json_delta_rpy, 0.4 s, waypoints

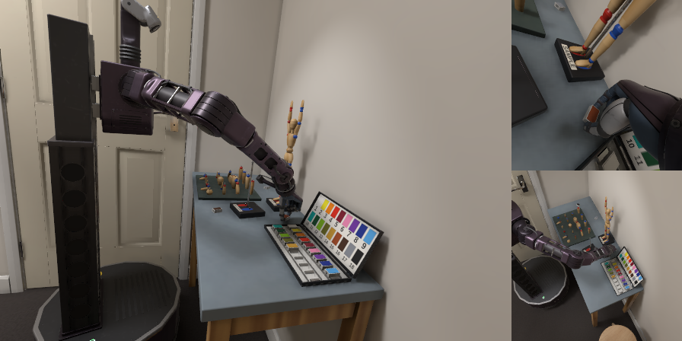R 507 -407 17, 0 -1 -100, 94 33 0, 16, tips 13 19 105, 13 60 105, 5 37 62, -8 34 55, -18 33 50. Base. Camera -20 -992 345, 53 82 -22, 85 -52 12

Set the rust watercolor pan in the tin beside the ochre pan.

{"arm": {"position": {"x": -28.3, "y": -25.3, "z": 28.5}, "rotation": {"roll": 0.0, "pitch": 0.0, "yaw": -6.2}, "grip": 0.00, "thumb": {"thumb_x": 0.9, "thumb_y": 11.6, "thumb_z": -3.3}, "index": {"index_x": 1.0, "index_y": -12.1, "index_z": -3.1}, "middle": {"middle_x": 0.0, "middle_y": 0.0, "middle_z": -3.0}, "ring": {"ring_x": 0.0, "ring_y": 0.0, "ring_z": -2.0}, "little": {"little_x": 1.0, "little_y": 0.0, "little_z": -2.0}}, "base": {"forward": -0.1, "left": 0.0, "turn_left": 0.0}}
